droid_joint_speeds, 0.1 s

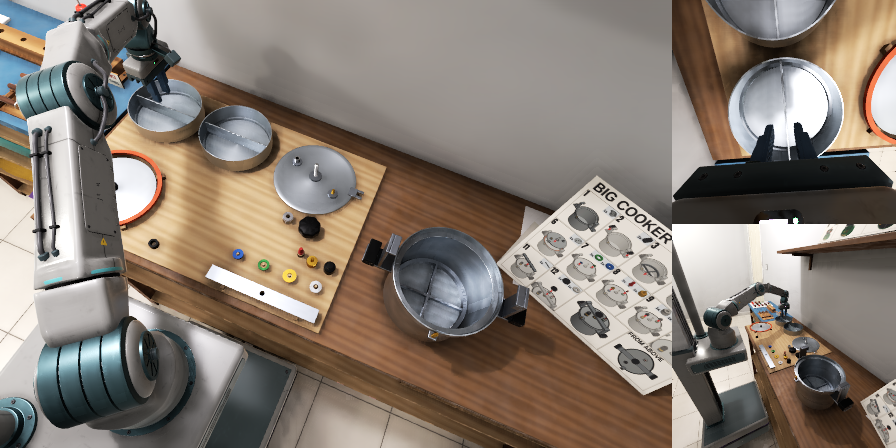R joints -39 69 -20 42 20 71 115, 660 374 877, 0 0 -100, -100 1 0, 27. Torso joints 533. Base. Camera 100 -247 1626, 46 7 -88, 36 -93 11

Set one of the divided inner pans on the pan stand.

[-0.01, 0.01, 0.01, 0.11, 0.01, -0.12, -0.02, 0.75, -0.001, 0.000, 0.000, 0.00]
